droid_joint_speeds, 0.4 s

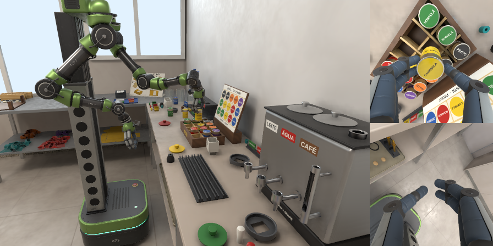R joints -4 -56 130 -3 -49 115, 175 -305 822, 14 -61 -78, -50 -72 48, 12, tips 0 -15 146, 12 14 147, -12 14 147. L joints -36 38 65 -38 -90 -111, 622 -95 948, 0 0 -100, 79 61 0, 40, tips 0 29 145, 12 -28 146, -12 -29 146. Torso joints 659. Base. Camera 202 -1442 1358, 22 92 -34, 97 -23 0

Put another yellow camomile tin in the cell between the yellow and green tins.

[0.00, 0.00, 0.00, 0.00, 0.00, 0.00, 0.91, 0.000, 0.000, 0.000, 0.000, 0.000, 0.000, 0.000, 0.000, 0.000, 0.00, -0.01, -0.33, -0.01, 0.26, 0.21, 0.80, 0.000, 0.000, 0.000, 0.000, 0.000, 0.000, 0.000, 0.000, 0.000, 0.000, 0.000, 0.000, 0.000]
